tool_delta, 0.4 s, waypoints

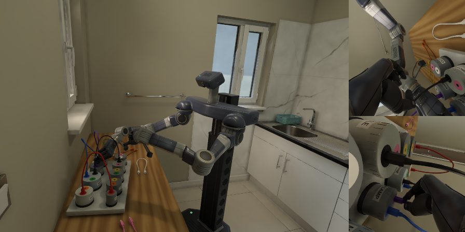R -408 563 1009, -75 52 -41, 47 -2 -89, 0, tips 7 41 124, 16 57 127, 7 45 63, -10 43 56, -22 42 51. L -250 462 1056, -84 47 28, -32 0 -95, 15, tips 17 -25 107, 17 -68 108, 7 -44 74, -10 -40 66, -21 -39 59. Base. Camera 1504, 2 26 97, 100 -6 0

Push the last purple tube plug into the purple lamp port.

R499496505502504498500t511525490i506470487m500500500r500500500l501499501 L500502504500500500501t500501500i500500500m500500500r500500500l500500499 B500500500
